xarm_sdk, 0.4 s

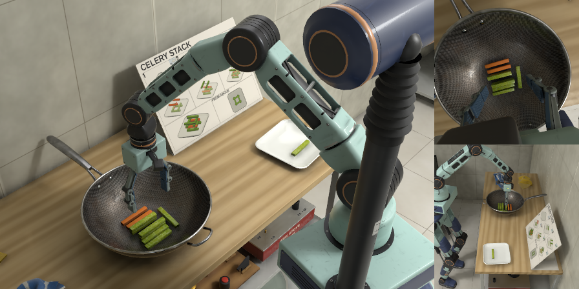R 500 268 106, -1 0 -100, 20 -98 -1, 100. Base. Camera -525 738 1204, 64 -43 -64, -56 -83 0
arm.set_servo_cartesian([500.4, 268.4, 106.2, -179.6, 0.7, 11.4])
arm.set_gripper_position(616)
base.move(0.0, 0.0, 0.0)

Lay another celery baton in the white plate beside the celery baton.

arm.set_servo_cartesian([499.1, 291.9, 70.4, -179.4, 0.3, 11.1])
